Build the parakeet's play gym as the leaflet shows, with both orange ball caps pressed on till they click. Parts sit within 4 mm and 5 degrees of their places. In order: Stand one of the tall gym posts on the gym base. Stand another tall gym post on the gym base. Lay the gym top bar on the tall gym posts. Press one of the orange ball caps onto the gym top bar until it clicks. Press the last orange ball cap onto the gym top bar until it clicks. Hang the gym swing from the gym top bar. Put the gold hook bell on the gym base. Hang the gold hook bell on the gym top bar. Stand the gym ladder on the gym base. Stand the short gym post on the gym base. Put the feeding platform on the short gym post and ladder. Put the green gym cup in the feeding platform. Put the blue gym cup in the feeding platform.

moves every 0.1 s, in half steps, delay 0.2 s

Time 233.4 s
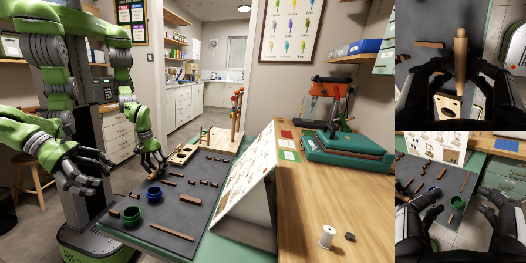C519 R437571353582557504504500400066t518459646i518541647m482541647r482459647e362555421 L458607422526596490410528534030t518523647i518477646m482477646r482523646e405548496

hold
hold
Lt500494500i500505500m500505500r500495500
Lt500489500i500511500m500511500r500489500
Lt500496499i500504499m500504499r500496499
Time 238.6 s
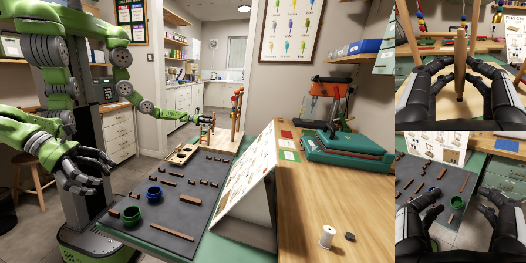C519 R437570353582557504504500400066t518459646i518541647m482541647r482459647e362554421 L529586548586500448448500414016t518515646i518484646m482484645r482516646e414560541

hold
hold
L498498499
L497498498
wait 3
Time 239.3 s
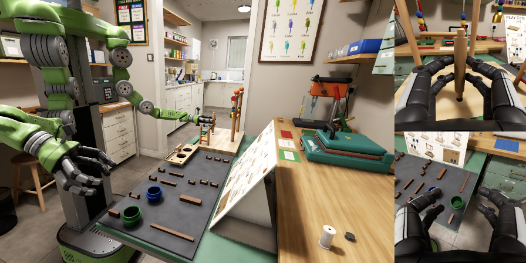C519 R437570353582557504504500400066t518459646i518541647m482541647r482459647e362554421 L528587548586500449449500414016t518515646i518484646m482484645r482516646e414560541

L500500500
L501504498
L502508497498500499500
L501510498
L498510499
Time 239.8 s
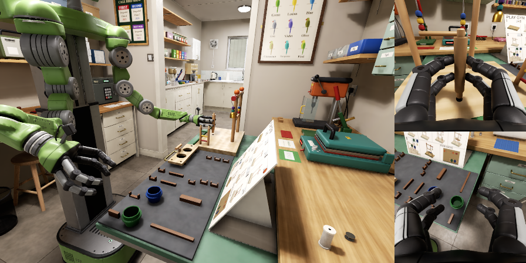C519 R437570353582557504504500400066t518459646i518541647m482541647r482459647e362554421 L529587548586500448448500414016t518515646i518484646m482484645r482516646e415560541

L498510499
L498510499
L498510499
L497510500
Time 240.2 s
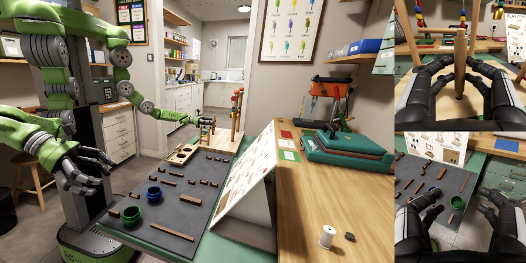C519 R437570353582557504504500400066t518459646i518541647m482541647r482459647e362554421 L529590547586499448448500414016t518515646i518484646m482484645r482516646e415560541

L499512502
L497514500
L498510499
L498508499t500487495i500521491m500519493
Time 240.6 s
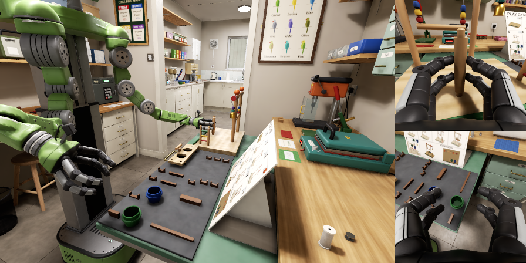C519 R437570353582557504504500400066t518459646i518541647m482541647r482459647e362554421 L529593547586499448448500414016t518515646i518484646m482484645r482516646e416561542

L498510499
L497510500
L499508502
L500506500
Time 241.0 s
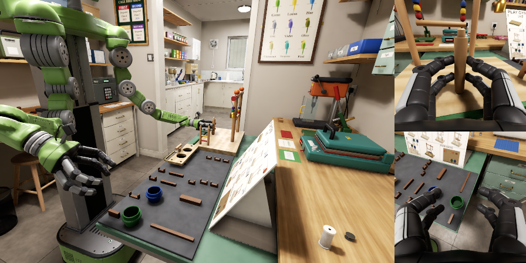C519 R437570353582557504504500400066t518459646i518541647m482541647r482459647e362554421 L529595547586499448448500414016t518516646i518484646m482483646r482516646e417561542

L498504499
L498504499
hold
hold
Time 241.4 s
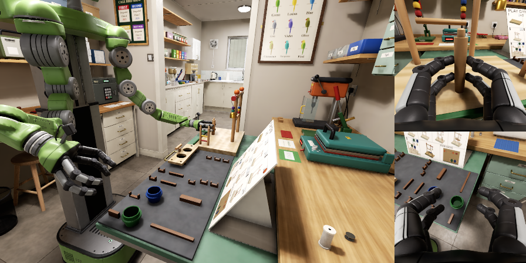C519 R437570353582557504504500400066t518459646i518541647m482541647r482459647e362554421 L529596547586499449449500414016t518516646i518484646m482484646r482516646e418561543

hold
L498502499t500492497i500513495m500511496r500488495
L497500500t500499499i500502499m500502499r500498499
Lt500501500i500499500m500499500r500501500
L498498499t500501500i500499500m500499500r500501500
Lt500502500i500498500m500498500r500501500
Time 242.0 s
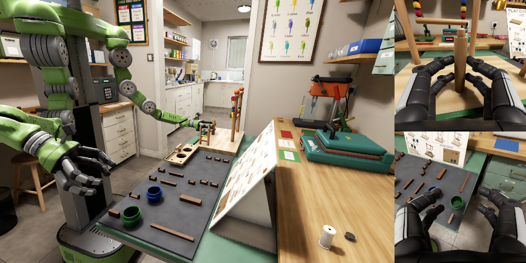C519 R437570353582557504504500400066t518459646i518541647m482541647r482459647e362554421 L529596547586499449449500414019t518517646i518482646m482482646r482517646e418561543

L498496499t500502500i500498500m500498500r500502500
L497496500t500507500i500493500m500493500r500507500
hold
Lt500505500r500506500
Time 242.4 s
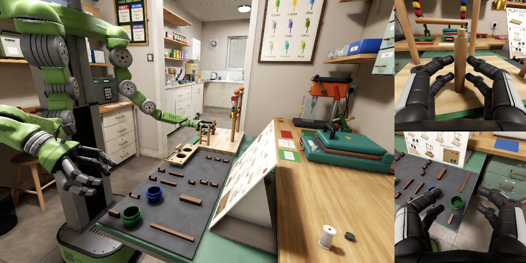C519 R437570353582557504504500400066t518459646i518541647m482541647r482459647e362554421 L529596547586500448448500414029t518522646i518478646m482478646r482521646e418561543

hold
Lt500503500i500497500m500497500r500504500
L492500504t500508500i500492500m500492500r500509500
L483500509t500513500i500486500m500487500r500513500
L468496516t500517500i500483500m500483500r500517500
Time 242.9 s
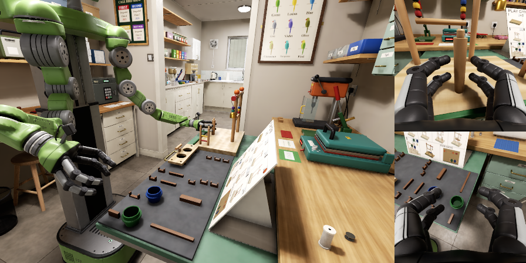C519 R437570353582557504504500400066t518459646i518541647m482541647r482459647e362554421 L529596547586500448448500414037t518527646i518473646m482473646r482527646e417561543

L455488519503502500500t500518500i500482500m500481500r500518500
L447476510512508501500t500516500i500484500m500483500r500517500
L444462495519514502500i500489500
L450448477525520504500
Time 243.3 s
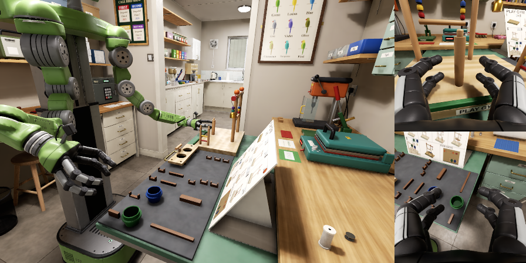C519 R437570353582557504504500400066t518459646i518541647m482541647r482459647e362554421 L522595551585501448448501415077t518547647i518454646m482454646r482546646e411562541

L455442463528524506500m500498500r500502500
L463440454531526506500
L465444450531526506500
L467448447531526506500
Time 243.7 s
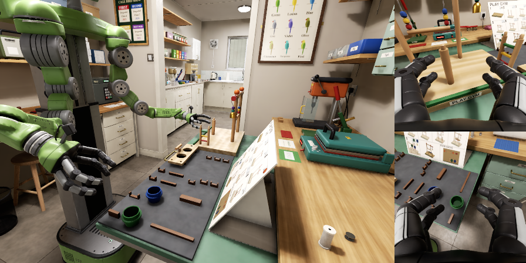C519 R437570353582557504504500400066t518459646i518541647m482541647r482459647e362554421 L512585545577514438437514424092t518554646i518446646m482446646r482554646e404560536

L471452445530526508500
L474456442530526508500
L476460439532526507500
L479468436532524507500
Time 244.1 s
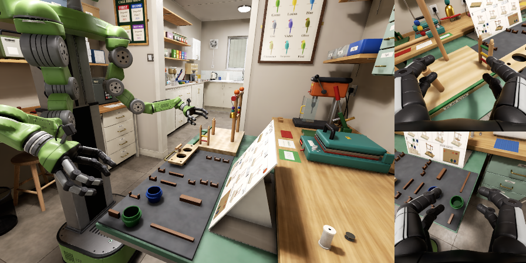C519 R437570353582557504504500400066t518459646i518541647m482541647r482459647e362554421 L505575534565533431424525440092t518554646i518446646m482446646r482554646e401557533

L481472433532524507500
L482476431531524509500
L485480431531524509500
L486488429531522509500
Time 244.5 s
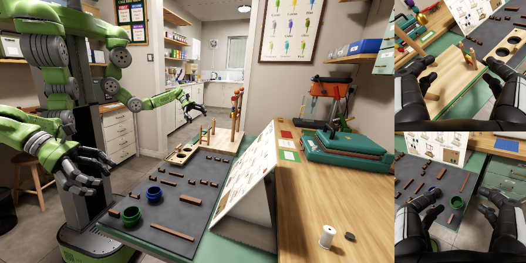C519 R437570353582557504504500400066t518459646i518541647m482541647r482459647e362554421 L500569519549554432413533463092t518554646i518446646m482446646r482554646e401554530

L488494427531522509500
L488500427531522509500
L488504427534522508500
L488512427534520508500
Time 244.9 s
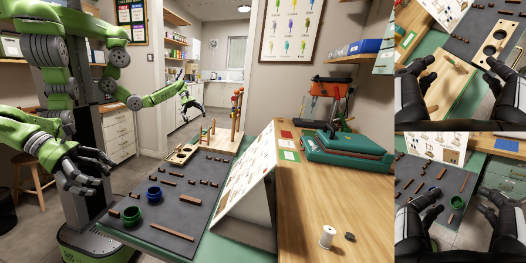C519 R437570353582557504504500400066t518459646i518541647m482541647r482459647e362554421 L498568506537570439408534482092t518554646i518446646m482446646r482554646e405551527

L489516426533520510500
L486522426533518510500
L483526427533518510500
L481532430534518511500
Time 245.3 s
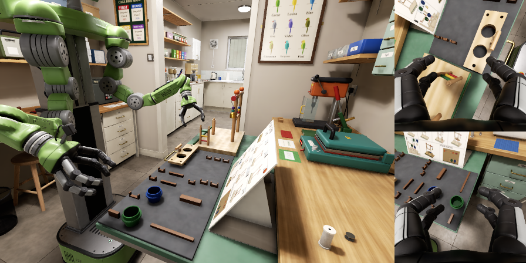C519 R437570353582557504504500400066t518459646i518541647m482541647r482459647e362554421 L495572491524585453404529504092t518554646i518446646m482446646r482554646e410548523

L480536431533516513500
L476544433533516513500
L474548435533516513500
L472550441531514512500
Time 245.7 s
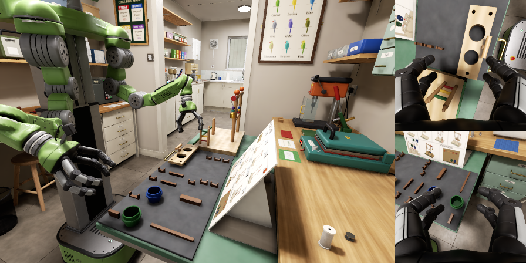C519 R437570353582557504504500400066t518459646i518541647m482541647r482459647e362554421 L491580477512596473404518521092t518554646i518446646m482446646r482554646e415545515

L471548450530512510500
L475538463522510507500
L483524477514506505500
L490512490
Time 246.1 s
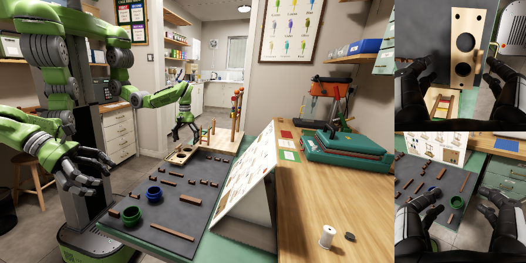C519 R437571353582557504504500400066t518459646i518541647m482541647r482459647e362554421 L485590465502600495406504533092t518554646i518446646m482446646r482554646e419544506

L496502499502500501500
hold
L499498502
L499500502
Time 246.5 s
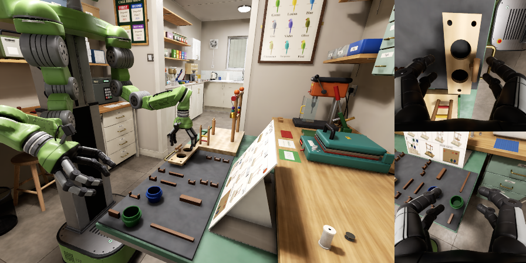C519 R437571353582557504504500400066t518459646i518541647m482541647r482459647e362554421 L484592463500600500406500535092t518554646i518446646m482446646r482554646e420544505

L499506502
L499516502
L499528502500502500500
L499538502
L498542503
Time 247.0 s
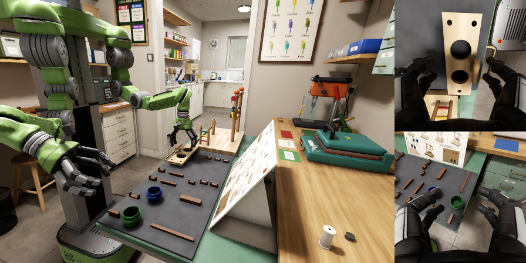C519 R437571353582557504504500400066t518459646i518541647m482541647r482459647e362554421 L484596463500600500406500535092t518554646i518446646m482446646r482554646e420545505

L498538503
L499532502
L499528502
L499520502
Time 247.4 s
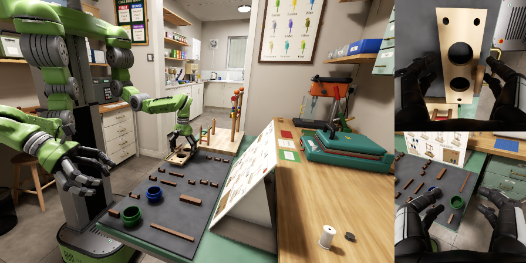C519 R437571353582557504504500400066t518459646i518541647m482541647r482459647e362554421 L483603463500600500407500536092t518554646i518446646m482446646r482554646e419548505

L499512502
hold
hold
hold
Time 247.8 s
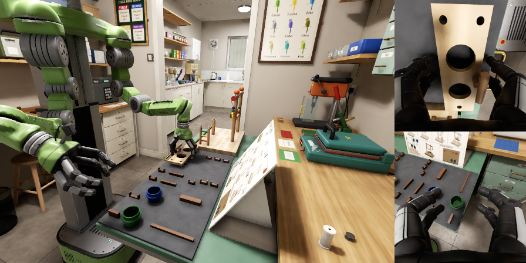C519 R437571353582557504504500400066t518459646i518541647m482541647r482459647e362554421 L484607463500600500407500536092t518554646i518446646m482446646r482554646e419549505

L499500502
Lt500495500i500504500m500503500r500497500
Lt500490500i500509500m500509500r500491500
Lt500487500i500513500m500513500r500487500
Lt500491500i500512500m500513500r500487500
Lt500507500i500501500m500505500r500495500
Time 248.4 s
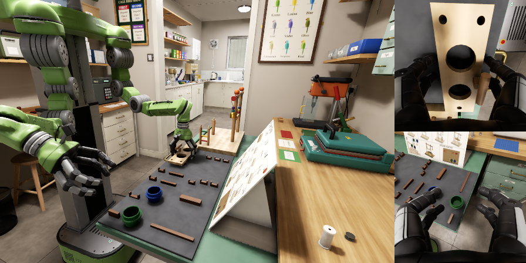C519 R437571353582557504504500400066t518459646i518541647m482541647r482459647e362554421 L484607463500600500407500536079t518547646i518452646m482451646r482549646e419549505

Lt500500501i500510500m500510500r500491500
Lt500491500i500521498m500520498r500480498
Lt500482498i500530495m500530495r500470495
Lr500469495
hold
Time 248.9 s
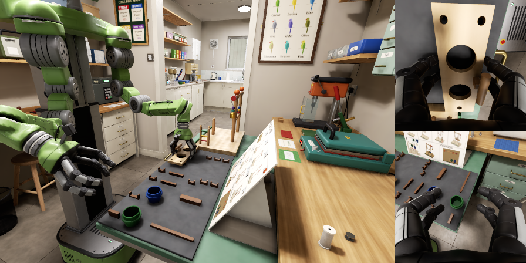C519 R437571353582557504504500400066t518459646i518541647m482541647r482459647e362554421 L484607463500600500407500536073t518546647i518457647m482457647r482546646e419549505

Lm500527495
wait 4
L499498504
hold
hold
hold
R499494502 L499494502
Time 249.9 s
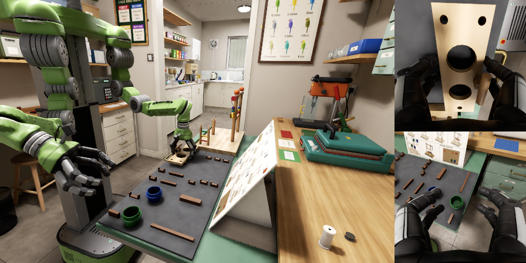C519 R437571353582557504504500400066t518459646i518541647m482541647r482459647e362554421 L484607464500600500407500536072t518546647i518457646m482457647r482545646e419549505

R499482502e501492498 L499482502e501494498
R499472502e501486498 L499472502e501486498
R498474503e501482498 L499474502e501482498
R498480503e500484500 L499482502e501482498
